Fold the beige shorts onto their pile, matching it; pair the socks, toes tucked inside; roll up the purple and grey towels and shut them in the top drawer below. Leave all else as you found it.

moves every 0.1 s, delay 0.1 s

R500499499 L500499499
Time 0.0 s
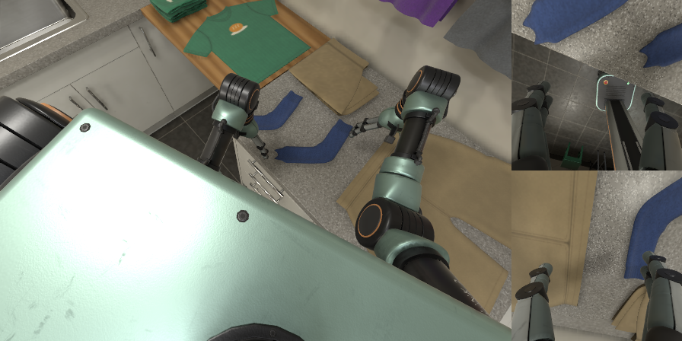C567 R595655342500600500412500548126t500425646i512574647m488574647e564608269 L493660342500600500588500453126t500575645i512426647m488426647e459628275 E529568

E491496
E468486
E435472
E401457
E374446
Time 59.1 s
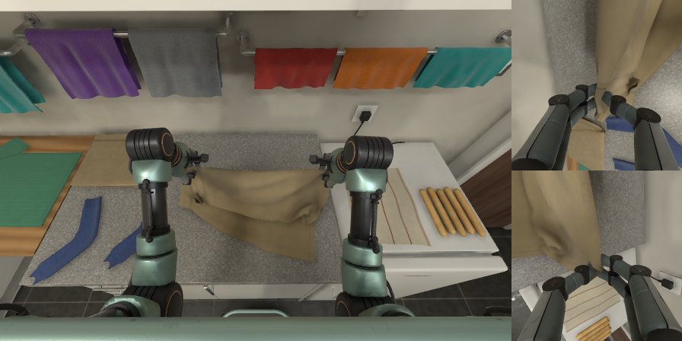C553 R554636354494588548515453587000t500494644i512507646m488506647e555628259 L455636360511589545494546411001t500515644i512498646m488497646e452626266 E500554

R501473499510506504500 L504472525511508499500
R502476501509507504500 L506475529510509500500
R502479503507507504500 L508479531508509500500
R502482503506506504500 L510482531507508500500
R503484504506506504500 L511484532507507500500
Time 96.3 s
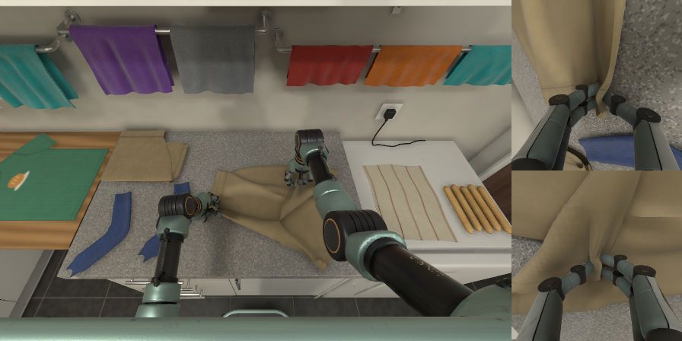C553 R541684374500600501401499513008t500488646i512514648m488512647e551609296 L464683348521587546464550421000t500515644i512498646m488497646e454630242 E500554

Rt500502499m500493499
Rm500493499
Rm500493499
Rm500492499
Rt500507497i500495498m500493497
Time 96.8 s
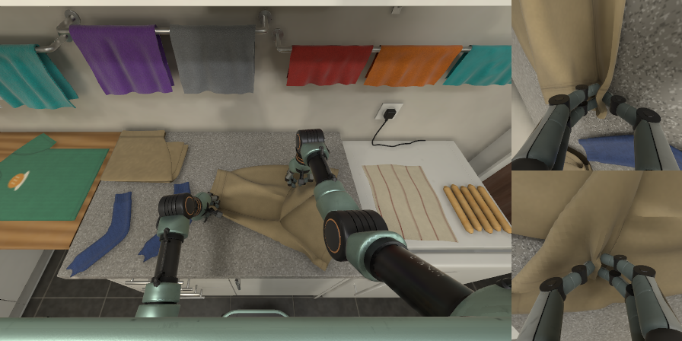C553 R542684374500600501401499513005t500489646i512513647m488507648e551609296 L464683348521587546464550421000t500515644i512498646m488497646e454630242 E500554

Rt500519491i500486494m500485492
Rt500528483i500478489m500477486
Rt500529481i500478489m500475485
Rt500528482m500475486
hold
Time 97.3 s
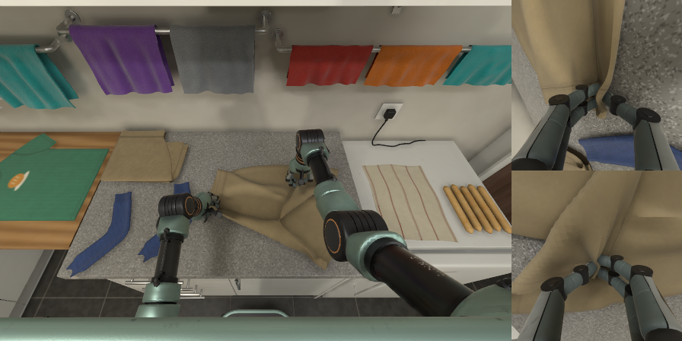C553 R542684374500600501401500513000t500492644i512507644m488506647e551609296 L464683348521587546464550421000t500515644i512498646m488497646e454630242 E500554

Ri500482491
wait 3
R502493497500503500500
R502484496501507501500
R503475493503512502500
R503470490504515502500
R505468487504517502500
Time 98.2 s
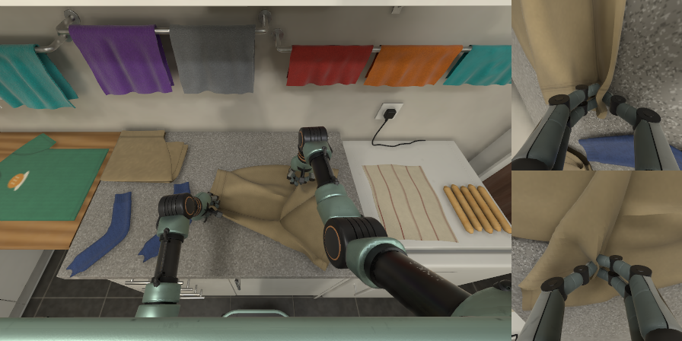C553 R543677372498600504403497525000t500493644i512506644m488506647e551614289 L464683348521587546464550421000t500515644i512498646m488497646e454630241 E500554

R506470485504518502500
R506476485504518503500
R506482486503517504500
R507485485502517504500
R508487484501518504500
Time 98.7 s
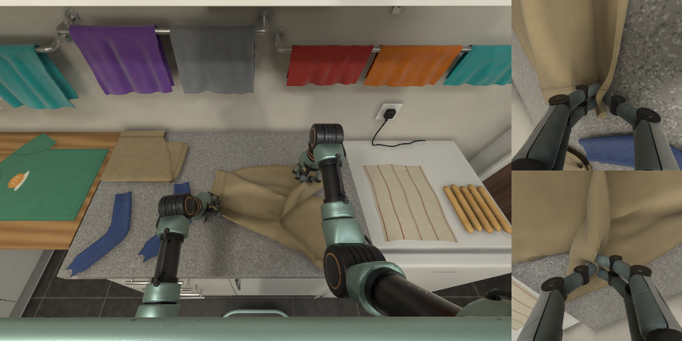C553 R546664365495599512416489554000t500493644i512506644m488506647e552621279 L464683348521587546464550421000t500515644i512498646m488497646e454630242 E500554

R508488483502518504500
R509489482502518504500
R509490480502517504500
R509490479501517504500
R508491479501517504500
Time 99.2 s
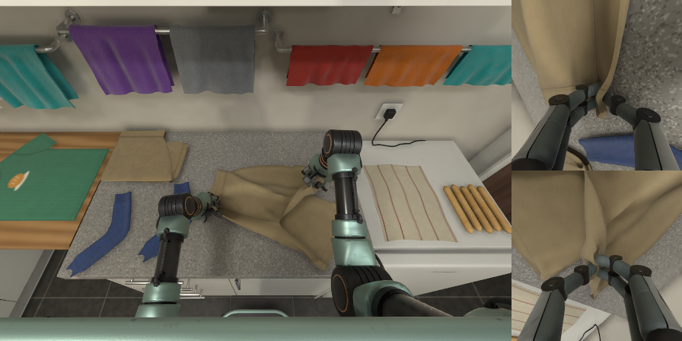C553 R550659356492598517439482577000t500493644i512506644m488506647e556625269 L464683348521587546464550421000t500515644i512498646m488497646e454630242 E500554

R508493479502518504500
R507495480502518504500
R505497480502518504500
R504498479501518504500
R504500478500518504500
